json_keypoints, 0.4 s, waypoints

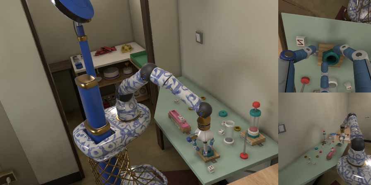R 155 -542 75, -1 1 -100, 66 75 0, 44, tips 0 -30 147, 26 15 147, -26 15 147. Camera -607 -1179 980, 48 74 -47, 79 -60 -13
{"arm": {"points": [155.9, -543.2, 194.5, 134.1, -566.2, 74.4, 176.4, -517.8, 74.6], "thumb": [0.0, -30.1, 147.0], "index": [25.9, 15.0, 146.8], "middle": [-26.5, 15.1, 147.0]}}

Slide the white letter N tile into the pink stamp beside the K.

{"arm": {"points": [128.0, -602.7, 176.7, 104.3, -625.5, 56.8, 150.8, -580.2, 56.6], "thumb": [0.0, -30.1, 147.1], "index": [25.7, 14.9, 146.7], "middle": [-26.4, 14.9, 147.0]}}
